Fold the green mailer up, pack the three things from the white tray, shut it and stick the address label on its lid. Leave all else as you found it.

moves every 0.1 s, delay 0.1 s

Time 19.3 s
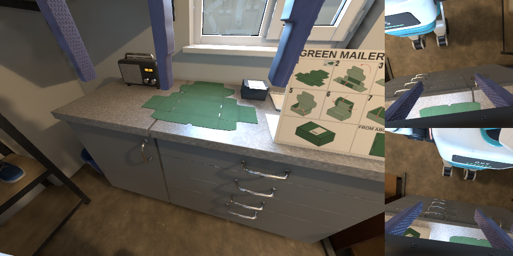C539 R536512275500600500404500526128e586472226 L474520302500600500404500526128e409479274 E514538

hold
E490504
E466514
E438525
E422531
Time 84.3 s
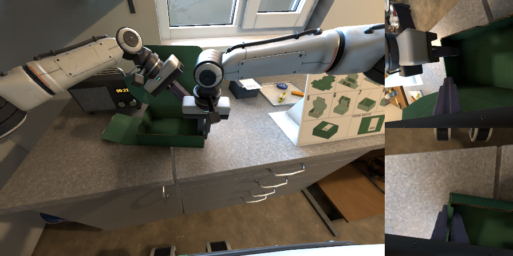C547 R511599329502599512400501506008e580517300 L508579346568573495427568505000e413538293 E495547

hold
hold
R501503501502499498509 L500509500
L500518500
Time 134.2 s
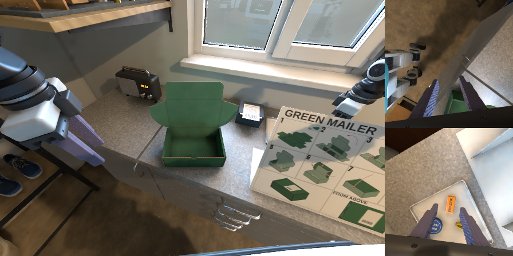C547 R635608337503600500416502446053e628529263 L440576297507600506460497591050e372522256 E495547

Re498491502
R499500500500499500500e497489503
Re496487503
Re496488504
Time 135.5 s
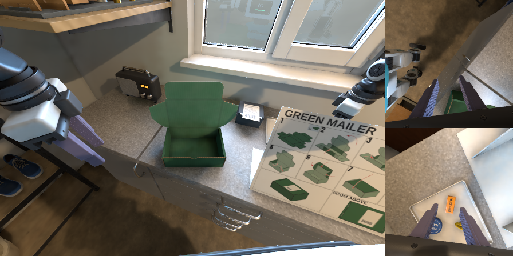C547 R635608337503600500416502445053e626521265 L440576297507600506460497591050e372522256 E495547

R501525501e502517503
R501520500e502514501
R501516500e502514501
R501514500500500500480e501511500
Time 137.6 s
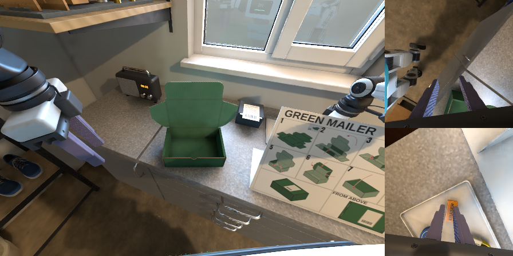C547 R636622338503600500416502446031e626530267 L440576297507600506460497591050e372522256 E495547

hold
hold
R498502500501499501500
R495505500501499502500
R495508499500500502500
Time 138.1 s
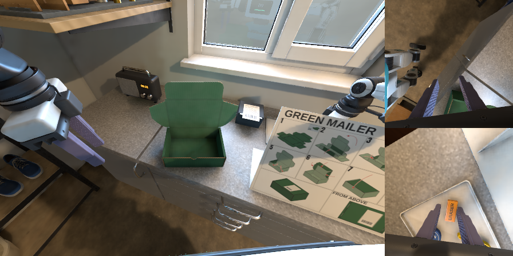C547 R635622338502600500416502445040e627530267 L440576297507600506460497591050e372522256 E495547

R497509500e501509499
R499508500500500501480e501509499
Re500502500
hold
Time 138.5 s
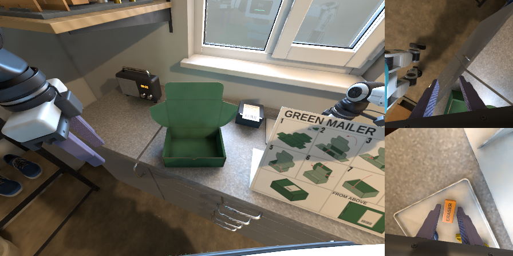C547 R634626337500600500416500445040e627533267 L440576297507600506460497591050e372522256 E495547

hold
hold
hold
R500500500500500499490
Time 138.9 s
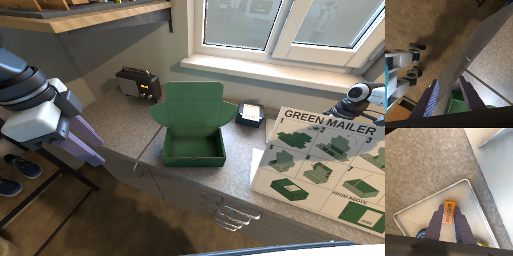C547 R634626337500600500416500445024e627533267 L440576297507600506459497591050e372522256 E495547

R500500500500500500490
R500500500500500500490
hold
hold
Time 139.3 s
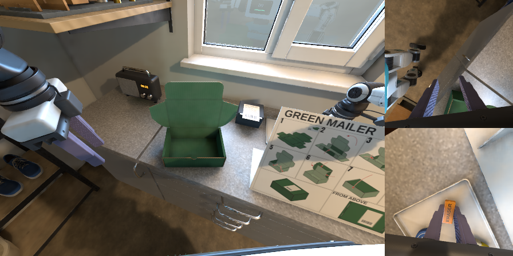C547 R634626337500600500416500445024e627533267 L440576297507600506460497591050e372522256 E495547

R500474500e504497493
R499447500
R494436500500501500500
R487439501499502500500
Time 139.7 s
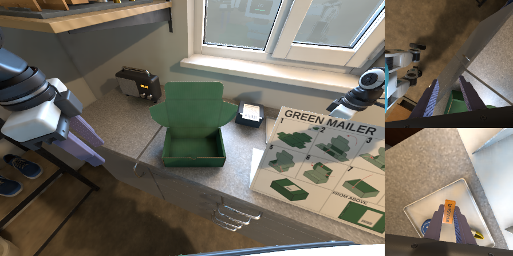C547 R633611338500600501416501445024e628531264 L440576297507600506460497591050e372522256 E495547

R474445504499504500500
R461452505499505500500
R452459504499506500500e491481509
R446467502500506501500e490481510
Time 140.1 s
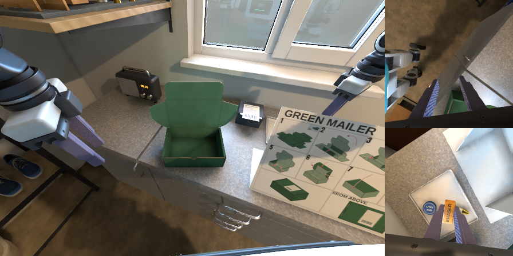C547 R620588339501600501413501451024e628525263 L440576297506600506460497591050e372522256 E495547

R443477499500506501500
R440485496499507501500
R438489496499507501500
R437490495500506501500e483485517
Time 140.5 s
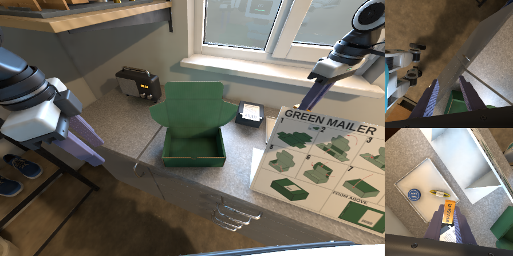C547 R595578339501600501408501460024e623518268 L440576297506600506460497591050e372522256 E495547

R437490495500506501500e481484517
R438489495500506501500e477484519
R438491493500507501500e475486520
R438494491500507501500e473486519
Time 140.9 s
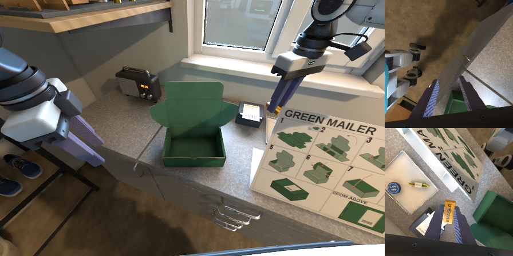C547 R567574337501600501405501469024e614511277 L440576297506600506460497591050e372522256 E495547

R441502484500506501500e475488516
R444510477500506501500e478492514
R445515474500507501500e477494514
R446518475500507501500e472495516
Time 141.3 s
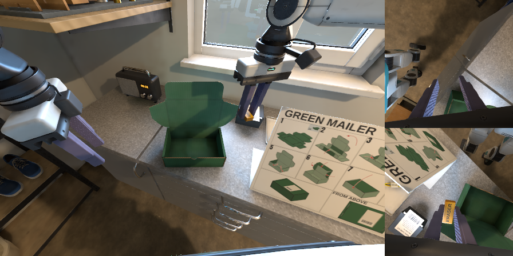C547 R541576329501600501402501479024e603506284 L440576297506600506460497591050e372522256 E495547

R445521485499506501500e464498520
R443523496499506501500e455502523
R442525503500507501500e450506522
R442526507501507501500e448510519
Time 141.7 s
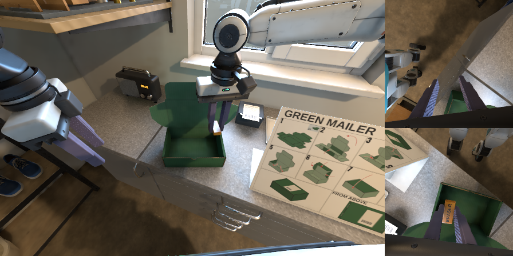C547 R517585324501600500401501489024e586505293 L440576297506600506460497591050e372522256 E495547

R443526509501506501500e446514516
R445527509501506501500e448519513
R457537508501505501500e457523510
R471548506501503501500e469528508
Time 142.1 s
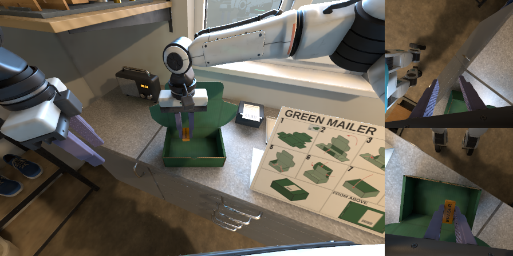C547 R492597327501600499400501498024e562511301 L440576297506600506459497591050e372522256 E495547

R486557505e482532507
R497558504e489531506
R501544503e496521503
R501526501
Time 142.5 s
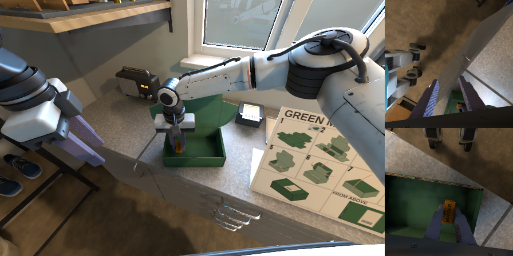C547 R487621329501600500400501500024e552524304 L440576297506600506460497591050e372522256 E495547

R501511501 L500500500
hold
hold
hold
hold
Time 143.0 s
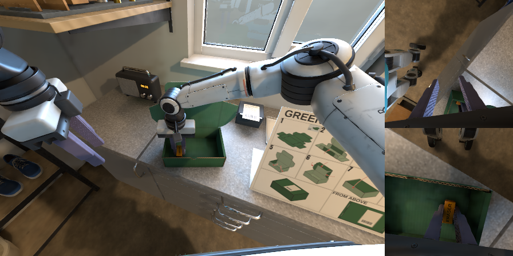C547 R487626329500600500400500500024e551528305 L440576298507600506459497591050e372522256 E495547

hold
hold
R501499500
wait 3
R500500500500501500504
hold
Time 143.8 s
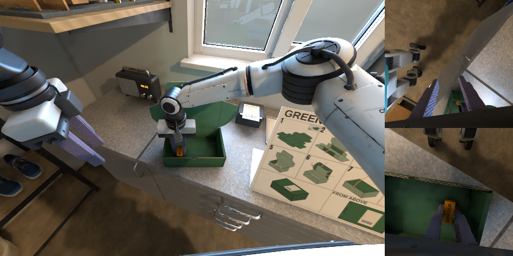C547 R487625329500600500400500500024e551527305 L440576298507600506460497591050e372522256 E495547

R500501500500500500512
hold
R500500500
hold
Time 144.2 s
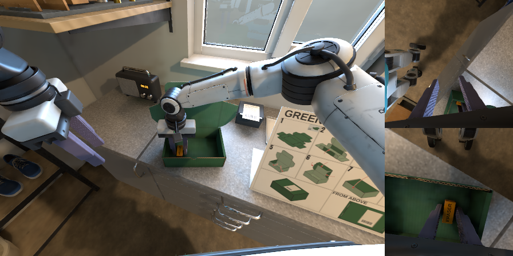C547 R487626329500600500400500501036e551528305 L440576298507600506460497591050e372522256 E495547

R500486500
R500462500
R503445500
R508442498e514467493
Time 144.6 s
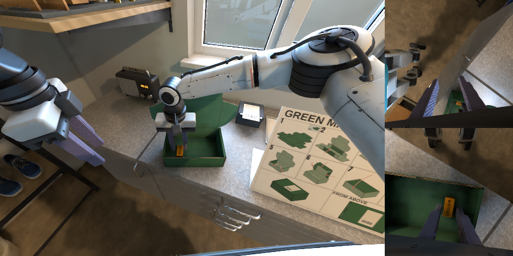C547 R487615329500600501400500501036e553524304 L440576298507600506460497591050e372522256 E495547

R521450497500500500505e524468492
R538462495501500499500e539473491
R550470493501500499508e548478488
R554473492501500499500e550482485
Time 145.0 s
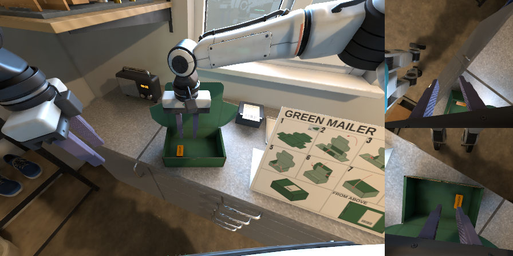C547 R500595327501600502400501501039e565510301 L440576298507600506459497591050e372522256 E495547

R554474493500500499504e550486482
R554474494500500498500e548488479
R554476499501500498504e545493477
R554478507e541498477
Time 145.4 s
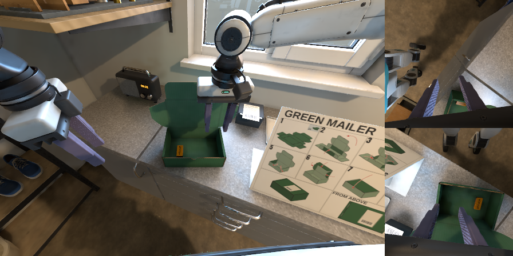C547 R523583324501600504400501501052e587503292 L440576298507600506460497591050e372522256 E495547

R554480517501500498504e534502480
R552482525e527504484
R552487528501500498504e522506487
R554492527e520508488
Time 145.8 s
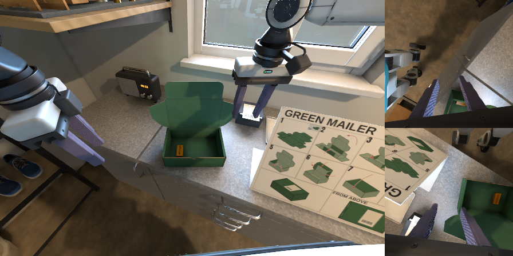C547 R546574332502600506400502500060e603503283 L440576298507600506459497591050e372522256 E495547

R555498525501500498504e520510488
R556505523502500498500e520512488
R557509521502500498503e518513489
R557510520e516513490
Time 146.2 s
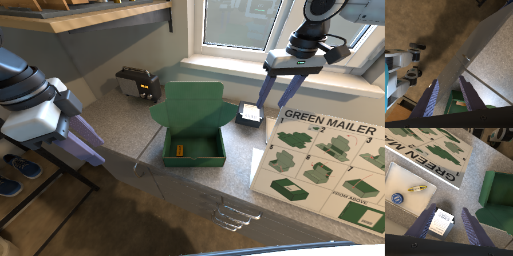C547 R571574342504600508400504500067e612508277 L440576298507600506460497591050e372522256 E495547

R556510520502500499504e513512492
R556510521502500498500e510511493
R556510520502500498504e506510498
R556511521e504509498
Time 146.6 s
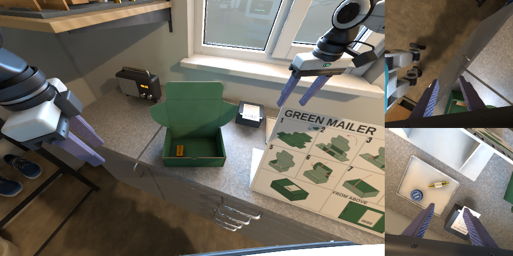C547 R599579351505599510400505500075e618514273 L440576297507600506459497591050e372522256 E495547

R554516519502501499504
R551524515502501498500
R547533512503500498504
R543540509
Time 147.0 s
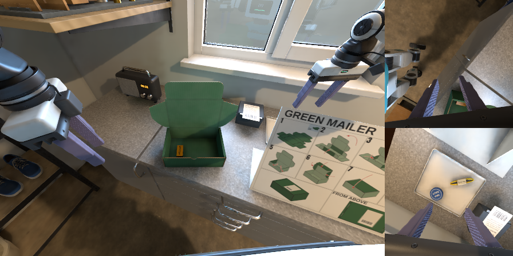C547 R619587357506599511400506501083e619519274 L440576298507600506459497591050e372522256 E495547

R535546507502500499500
R523552505e499519506
R511543503e498514505
R503521502501500499500
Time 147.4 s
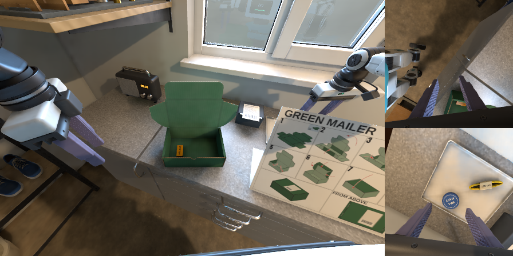C547 R633608359507599513400507500083e620528276 L440576298507600506460497591050e372522256 E495547

hold
hold
hold
hold
R498513502501500500487
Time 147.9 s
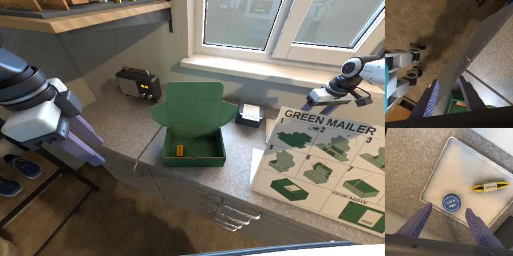C547 R633611360508599514400508501083e619530277 L440576298507600506459497591050e372522256 E495547

R497524503
R498525502
R500519501
R500516500
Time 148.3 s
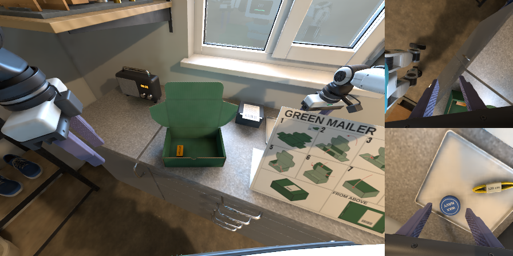C547 R632618360508599514400508501083e619533278 L440576297507600506460497591050e372522256 E495547

R500514500500500500477
R500509500
hold
R500505499
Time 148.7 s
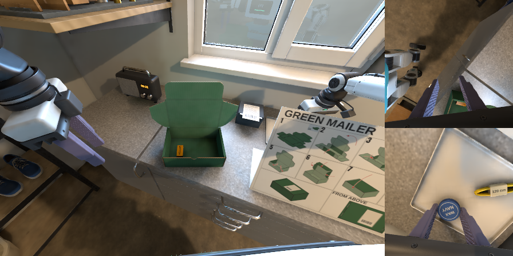C547 R632623361508599515400508501054e618535280 L440576298507600506460497591050e372522256 E495547

R500505499500500500490
hold
hold
hold
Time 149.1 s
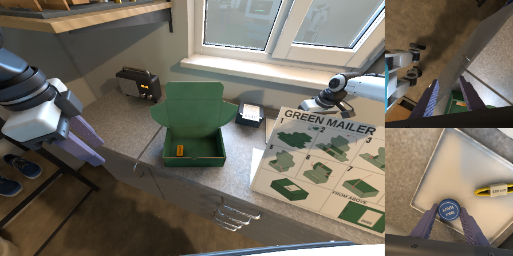C547 R632623361507599515400507501054e618535279 L440576298507600506460497591050e372522256 E495547

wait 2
R500480499
R499454499e504477494
R495440499
R489441497
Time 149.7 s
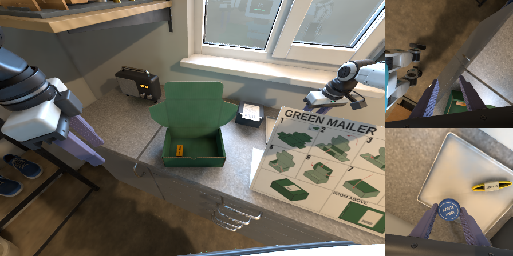C547 R632610360508599515400508501054e619531277 L440576297506600506459497591050e372522256 E495547

R478448496
R466455494499500501500
R458461491e499481495
R453466489e498482495
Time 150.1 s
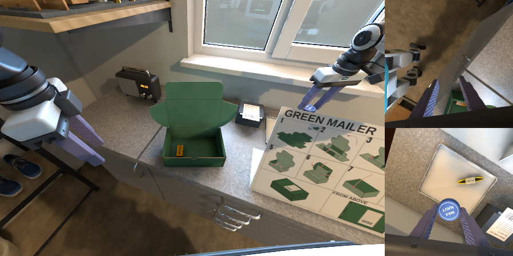C547 R620588358507599515400507501054e621522273 L440576298507600506460497591050e372522256 E495547

R449476485499500501500e498486496
R446485482499500502500e499490496
R445490480e498491498
R444491479499500502500e495491502
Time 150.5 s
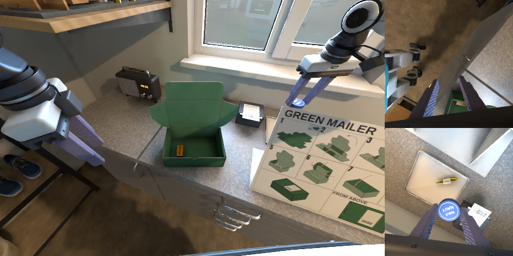C547 R598579352507599515400506501054e620515271 L440576298506600506460497591050e372522256 E495547

R443491480e492489504
R443491480e489488507
R444491480500500502500e486487509
R445492479e484487510
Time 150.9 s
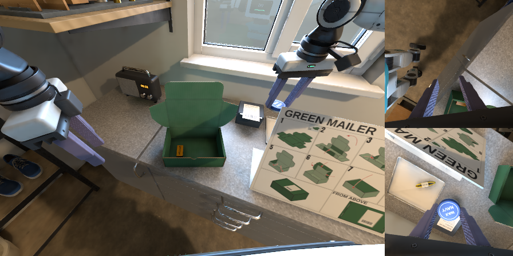C547 R573574343506599515400505501054e617510273 L440576298506600506460497591050e372522256 E495547

R445495478499499502500e482487512
R445500476499499502500e480488513
R447507474e479490513
R449514473e478492514
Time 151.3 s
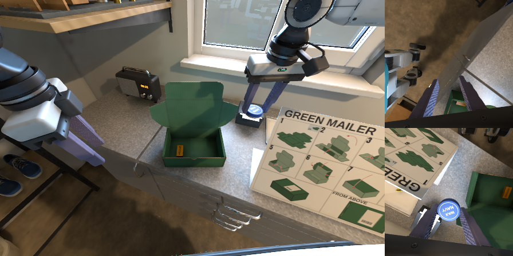C547 R549573333504599515400504501054e609504279 L440576298506600506460497591050e372522256 E495547

R450519476500500502500e474494517
R449522482e468497520
R449526493e462502524
R450530503500500502500e458508525
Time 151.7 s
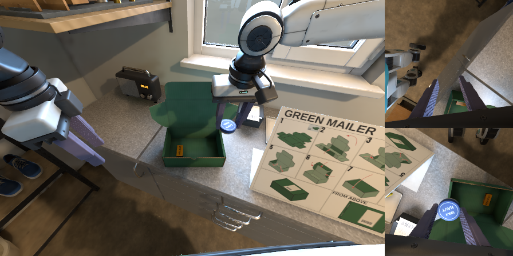C547 R527582324503599515400503501054e596501287 L440576298506600506460497591050e372522256 E495547

R452533509e457513524
R455536511500499502500e458517521
R467543509e467521517
R480551506e476525514
